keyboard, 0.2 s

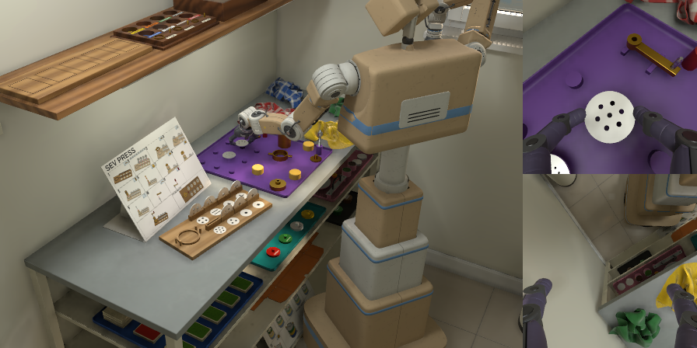R 702 958 2356, 0 100 0, -92 0 -39, 126, tips 0 -74 146, 0 74 147. L -89 1252 2259, -15 81 57, 97 0 25, 51, tips 0 34 146, 0 -34 146. Base. Camera 1285, 0 53 85, 100 0 0

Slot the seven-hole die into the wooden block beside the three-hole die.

L> r9 x15
